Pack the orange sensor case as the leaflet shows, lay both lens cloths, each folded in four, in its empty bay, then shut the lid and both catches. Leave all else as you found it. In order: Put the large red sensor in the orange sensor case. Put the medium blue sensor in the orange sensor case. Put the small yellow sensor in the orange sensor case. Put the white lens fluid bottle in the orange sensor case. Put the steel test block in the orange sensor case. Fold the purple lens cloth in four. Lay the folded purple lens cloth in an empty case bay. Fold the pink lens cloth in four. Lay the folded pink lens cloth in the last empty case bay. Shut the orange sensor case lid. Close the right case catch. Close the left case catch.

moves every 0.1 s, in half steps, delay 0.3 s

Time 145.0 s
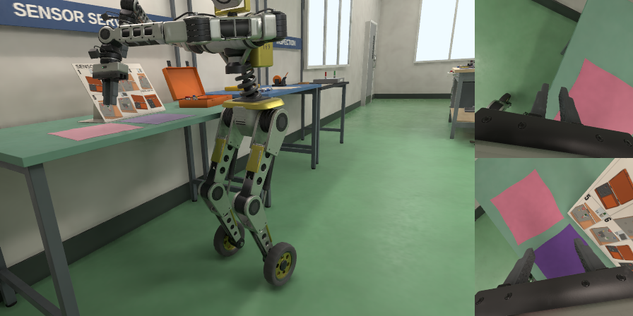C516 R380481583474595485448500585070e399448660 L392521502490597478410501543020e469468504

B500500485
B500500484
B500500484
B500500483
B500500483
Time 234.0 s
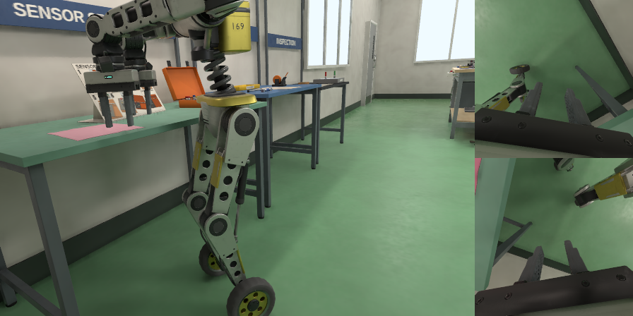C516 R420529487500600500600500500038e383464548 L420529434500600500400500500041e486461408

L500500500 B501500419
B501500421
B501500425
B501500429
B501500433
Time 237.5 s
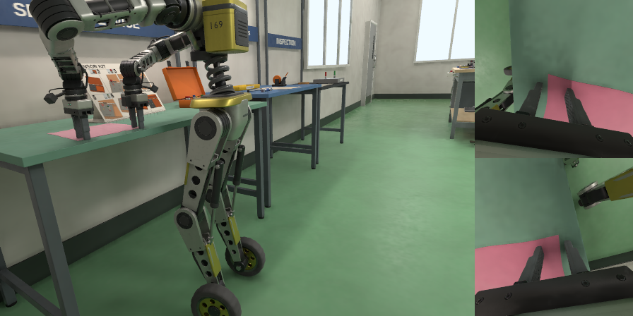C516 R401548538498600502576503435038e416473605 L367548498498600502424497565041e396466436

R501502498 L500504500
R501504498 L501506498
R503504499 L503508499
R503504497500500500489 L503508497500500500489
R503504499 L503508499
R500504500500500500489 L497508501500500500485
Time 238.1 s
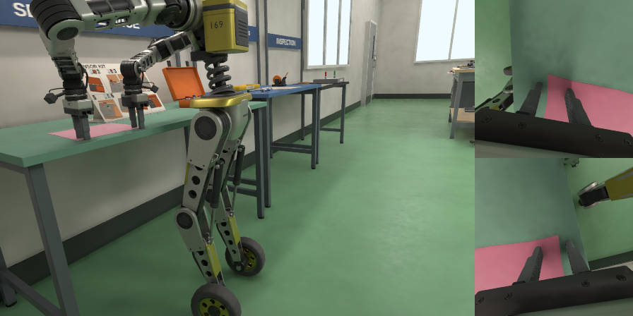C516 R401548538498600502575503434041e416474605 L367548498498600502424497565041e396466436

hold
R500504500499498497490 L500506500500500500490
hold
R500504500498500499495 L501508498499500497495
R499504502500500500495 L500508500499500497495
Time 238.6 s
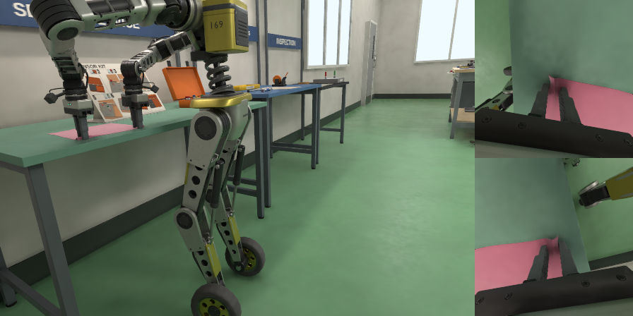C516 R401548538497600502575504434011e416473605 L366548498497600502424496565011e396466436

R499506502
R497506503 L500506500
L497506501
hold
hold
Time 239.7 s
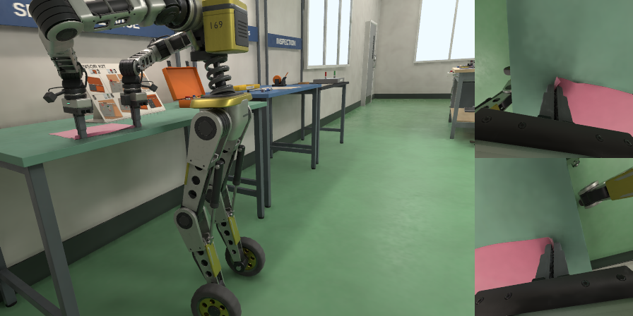C516 R400547539498600502575503434003e416472606 L366547499498600502424497565003e396466437

R451448545 L449446544497500497500
R447452550497500497500 L448452548497500497500
R444462551497500497500 L444460551497500497500
R441472554497500497500 L442472552497500497500
R440486555497500497500 L438486555495500496500
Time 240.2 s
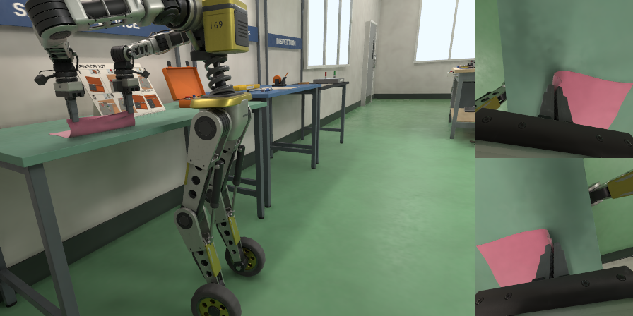C516 R391533547499600500575501434003e415465613 L357533506500600501424499566003e390465443

R440502557498500495500 L438502555
R440518555498500495500 L438518555496500498500
R444532551495500496500 L443532550495500496500
R452544543495500496500 L450544542495500496500
R462552534498500495500 L460550533495500496500
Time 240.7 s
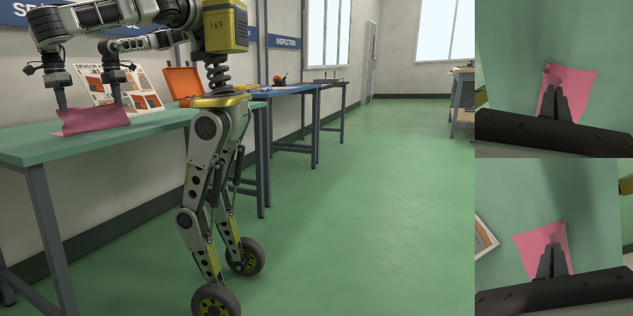C516 R376527561503600497575496434003e417461620 L342527521503600498425504566003e378466461

R475554524498500495500 L474554522494500498500
R483552515497500497500 L481554514496500498500
R490544509 L488544508498500499500
R496532505498500499519 L494528504498500499519
R499516502 L497514501
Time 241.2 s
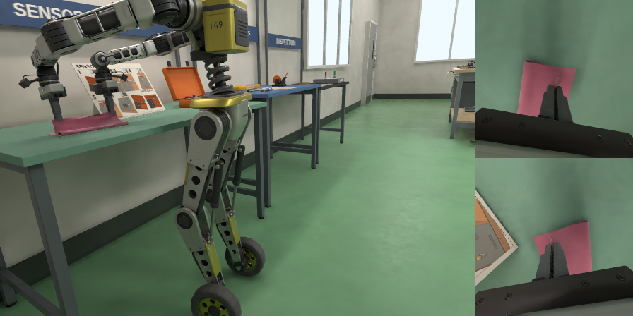C516 R365537571508600494575490435003e417467616 L330537531508599494425510565003e373471483

hold
hold
R498502499502500501500
R491506505505500504500 L493504506504500506500
R485508511509500510500 L484508513509500510500
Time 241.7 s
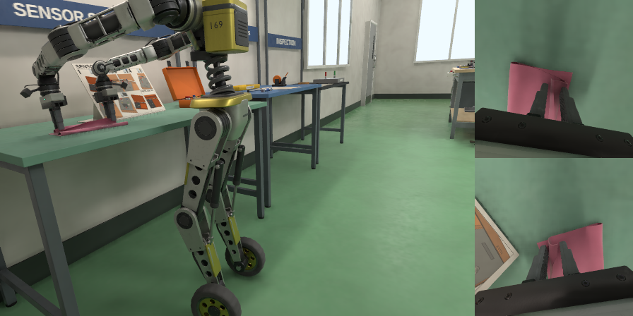C516 R363545574509599492575488435022e417471614 L328545533509599492425512565022e374474489

R480506518510500513503 L477508519511500511503
R474504522510500513500 L473504523511500511500
R472500525 L472500525
R473496523 L476498522
R483496515 L485496515
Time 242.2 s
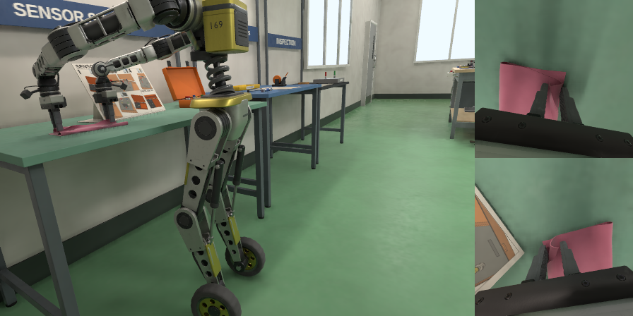C516 R360546576503600497575495434025e417471613 L325546535504600497425505566025e374475488

R494500504
hold
L500500500
R500496500 L499496502
R497474501 L497474503
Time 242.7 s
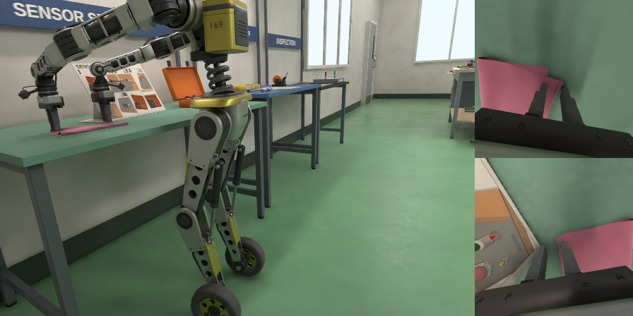C516 R355546580500600500575499434025e416470612 L321546540501600500425501566025e374474495

R498446506502500501500 L495450502501502503503
R511426522 L500434496500516500500
R528420542504500500500 L507434488500532500504
R547424565505500498500 L515448480500552500500
R561430582506500496500 L519468471501566503504
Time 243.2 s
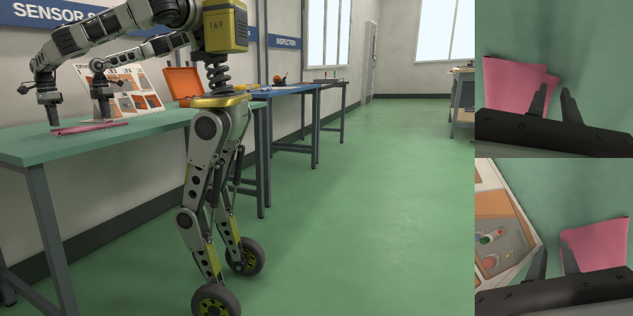C516 R354540581500600500576500435025e416467613 L320540540500600500425500566028e373472493

R571436590505500493500 L519484469500570504500
R575440592506500492500 L516490472500572504504
R575442592506502492500 L513496475500572504500
R577442592506502492500 L512500477498572504500
R580444589506500492500 L513504479497570503500
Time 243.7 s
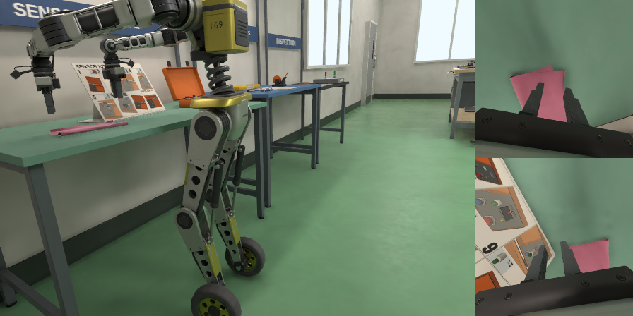C516 R367521598501600505576502435025e425455637 L323529534498600501465499594036e373467481

R583444586506500492500 L511504483497570501500e505490476
R586446585506500492500 L511504485496568498500
R584448580505500493500 L512504488497564497500
R570458561504500495500 L510504491498552495500
R550470540 L509502495499536493500
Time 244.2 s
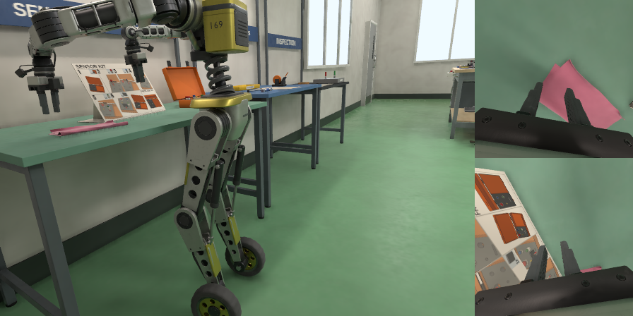C516 R388505621507599510575501434025e444446656 L327529529496600501530500595040e374465472

R524486521 L503502497498518495500
R508496508501500498500
L500500500
hold
hold
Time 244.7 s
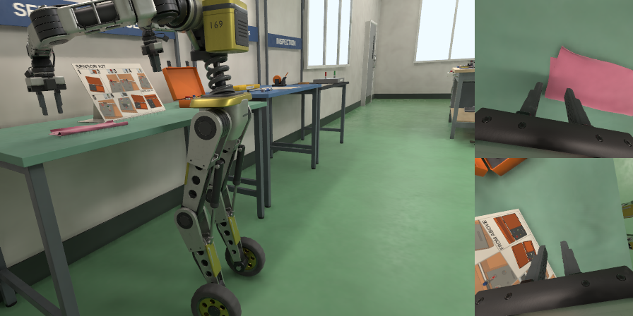C516 R404495635510599512575500434025e461443664 L329529526500600500566500575040e374464471

hold
L500518500503500499500
L502540501503502497500
L502562501504504495500
L504570502506504496500
L504560502505502498500
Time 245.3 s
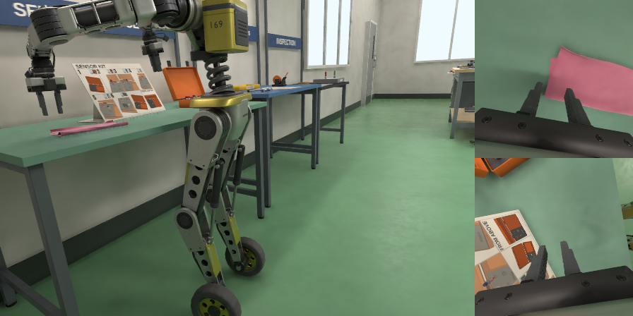C516 R404495635511599513575500434025e461443664 L329530527500600500566500575040e374465471

L500542500
L499526502
L500518500
L500508500
hold
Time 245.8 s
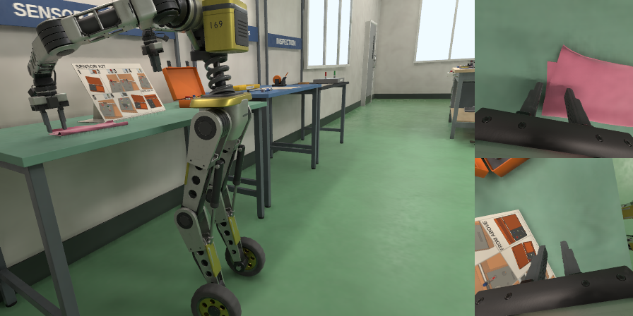C516 R404495635511599513575500434025e461443664 L330545527504600504567494574040e375472474

hold
L498502499
L498504499
L499508497
L497508497
L498508499501500498493
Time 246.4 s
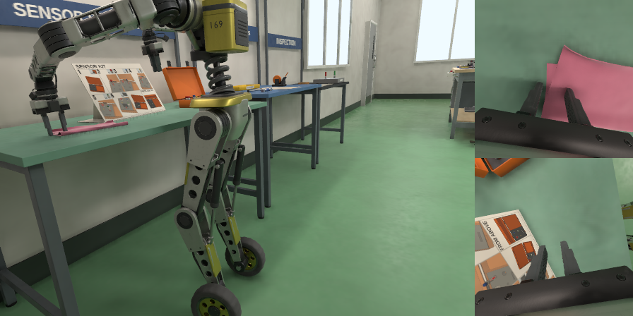C516 R404495635511599513575500434025e461443664 L330548527504600504568494574040e376473474

L501508503
L506508507503500499486
L509508510
L511508511502500496490
L514508514
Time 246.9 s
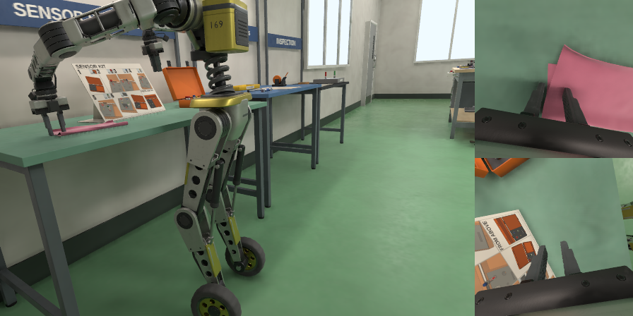C516 R404495635511599513575500434025e461443664 L329548526504600504567494574033e376473475

L511508511503502497493
L512508512503502497500
L511508509
L511508509502500496500
L510508508
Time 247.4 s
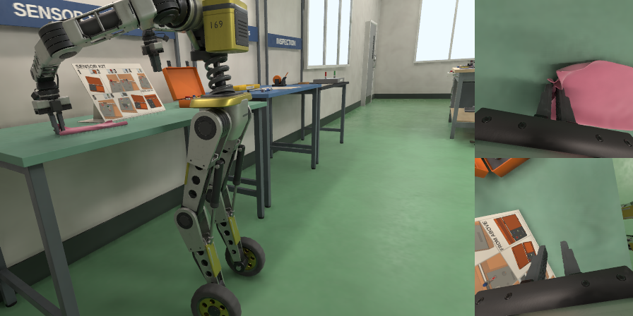C516 R404495635511599513575500434025e461443664 L331548529505600506568493573009e376473475

L508508506
L508508506
L507508505501500498495
L507508503501500498495
L506508502501502498495
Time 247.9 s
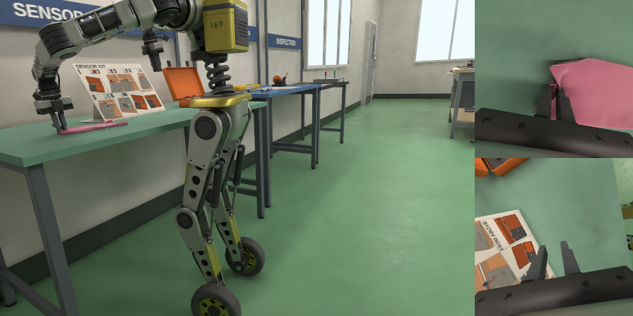C516 R404495635511599513575500434025e461443664 L332548530506600507567491574009e376474475

hold
hold
hold
L506500502498500499500
L509490504497500501500
L508476506497500503500
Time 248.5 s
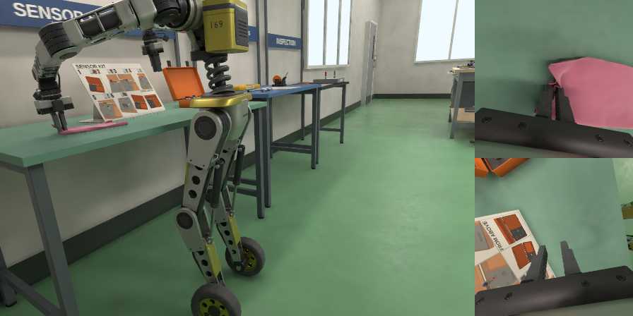C516 R404495635511599513575500434025e461443664 L333548530506600507568491573008e376474475

R500500500 L508464506497500503500
L511456511495500502500
L515454517494500504500
L519450523494500504500
L523450523496498505500
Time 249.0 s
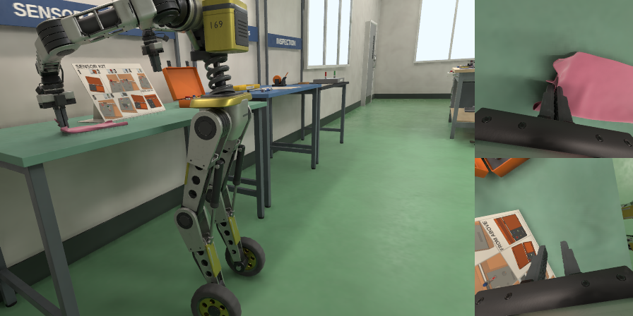C516 R404495635511599513575500434025e461443664 L335542531504600504568494573003e375472473

L519458521497500503500
L514470514497500501500
L507484509
hold
hold
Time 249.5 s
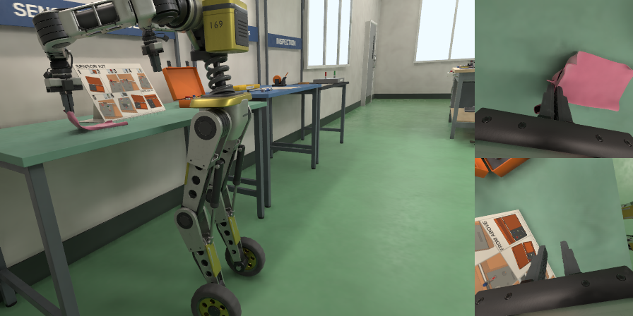C516 R404495635511599513575500434025e461443664 L340530537500600500568500574003e374466474

hold
L512494514
L525488530497500501500
L540482545497500503500
L549484555496500505500
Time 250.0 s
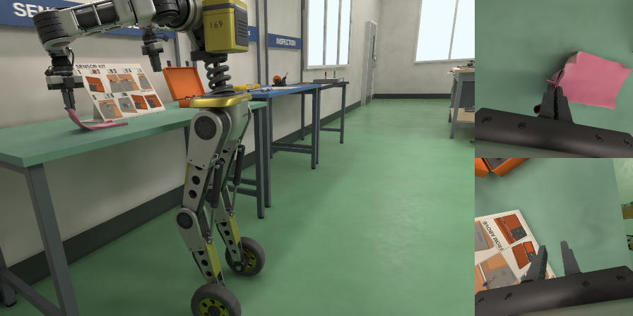C516 R404495635511599513575500434025e461443664 L340529538500600500567500574003e374466474

L552494558
L553510561497500503500
L550524557496500505500
L548534552496502505500
L539542542497502503500
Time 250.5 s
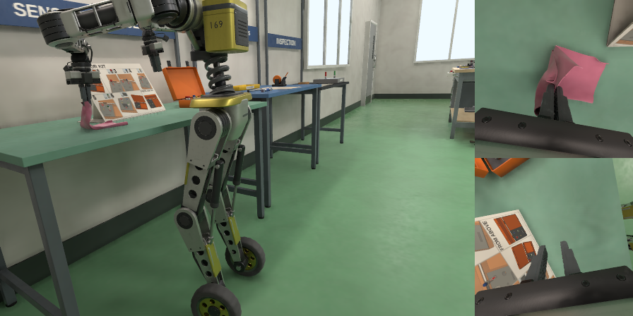C516 R404495635511599513575500434025e461443664 L352526551498600497567504574003e372465482

L531548535497500503500
L524550525496500505500
L516548519496500505500
L511538511
L504526506499500502519
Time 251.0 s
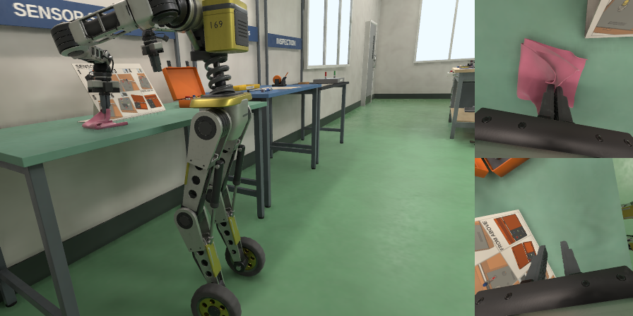C516 R404495635511599513575500434025e461443664 L363536563494600493567509573003e373471494

L501514503
hold
hold
hold
L506504507504500495500
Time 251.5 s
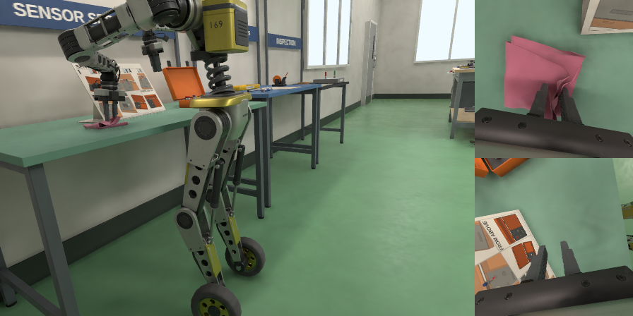C516 R404495635511599513575500434025e461443664 L365544565492599491567512573022e375475499

L514508514508500490500
L519508521511500489503
L523504527513500490500
L525500528
L524496525
L514498514
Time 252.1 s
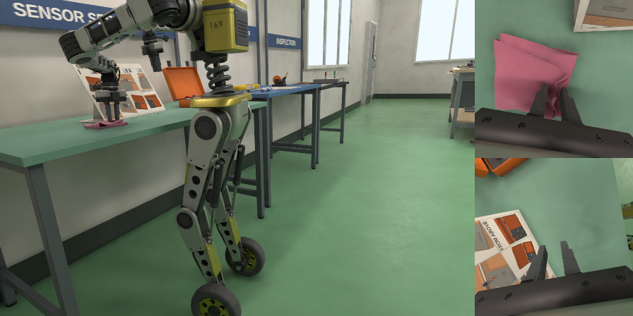C516 R404495635511599513575500434025e461443664 L367545568497600496568505573024e375476499

L504500506
L500500500
hold
L500496500
L501480503
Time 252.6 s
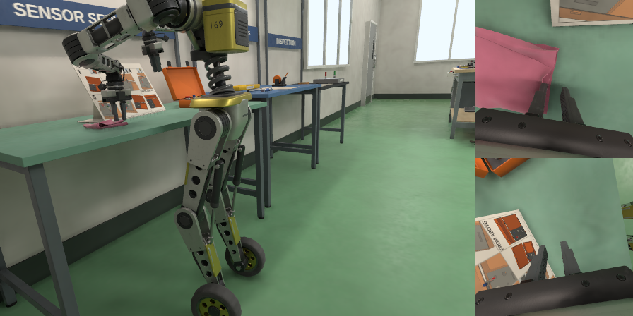C516 R404495635511599513575500434025e461443664 L372545573500600500568501574025e376478502

L501458503500500500503
L493440495
L482436486501500498519
L458450461
L437470437500500500506
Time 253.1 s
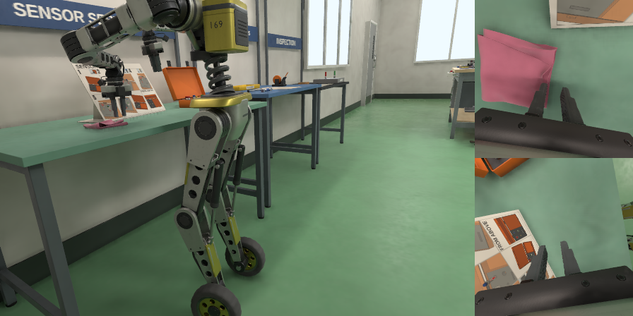C516 R404495635511599513575500434025e461443664 L372539573499600500568501574028e375476502

L430488423
L434498423
L449500436
L467498454
L484498476
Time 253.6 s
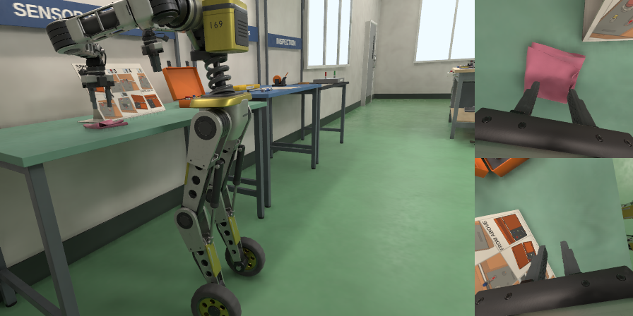C516 R404495635511599513575500434025e461443664 L358529559500600500568500574050e372469490

L494500493
hold
hold
hold
hold
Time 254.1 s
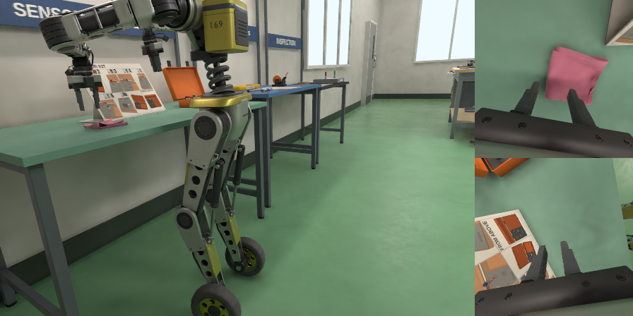C516 R404495635511599513575500434025e461443664 L352529551500600500568500574050e373468482

L500518500501498498500
L500540500503498497500
L501562498507496494500
L501570498507496494500
L501560498
L500542500
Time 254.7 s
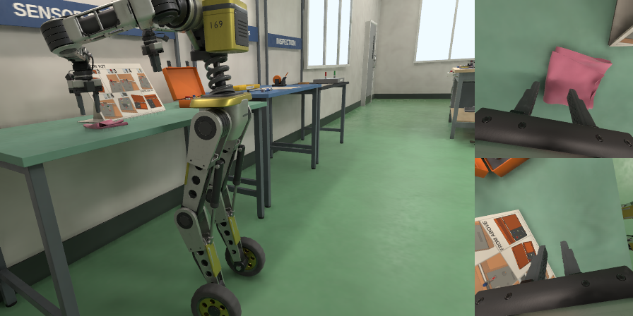C516 R404495635511599513575500434025e461443664 L352535551501600502567498574050e373470482

L500526500
L500516500
L500508500
hold
L500500500
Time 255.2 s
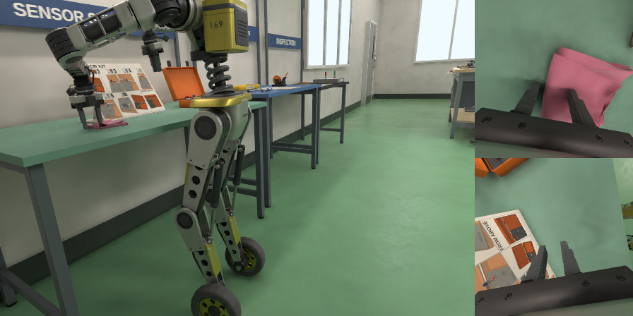C516 R404495635511599513575500434025e461443664 L352547550504600504566495575050e375476483

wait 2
L498502499
L498504499
L498506499
L499506497501498498487
L500506500
L503506503501500498475
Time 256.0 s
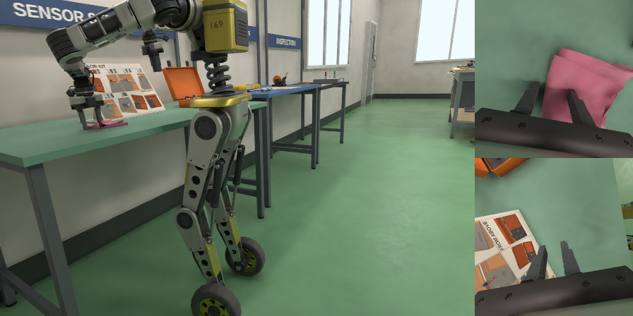C516 R404495635511599513575500434025e461443664 L352548550503600504566495575050e375477483

L506506507
L507506505501500498490
L508508506503500499490
L508508506501500498492
L510506508501500498492
